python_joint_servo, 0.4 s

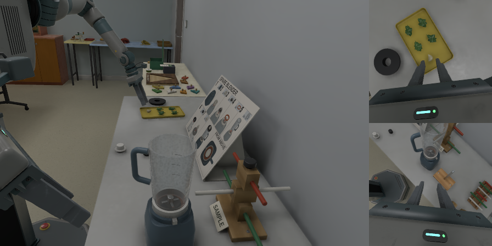R joints 104 80 -113 123 -85 52 -16, 512 -345 274, 28 41 -87, 83 -56 0, 44. L joints 66 106 -116 107 -108 20 13, 306 675 67, 38 1 -92, 3 -100 0, 36. Torso joints 785. Base. Camera 709 -596 550, -12 90 -42, 99 15 6
right.servo_j([1.814, 1.397, -1.972, 2.155, -1.484, 0.906, -0.282])
right.gripper.move(0.044)
left.servo_j([1.160, 1.843, -2.025, 1.875, -1.878, 0.342, 0.228])
left.gripper.move(0.036)
torso.move(0.785)
base.move(0.000, 0.000, 0.000)

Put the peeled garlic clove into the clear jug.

right.servo_j([1.814, 1.397, -1.972, 2.154, -1.484, 0.906, -0.282])
left.servo_j([1.169, 1.767, -2.057, 1.821, -1.922, 0.325, 0.291])
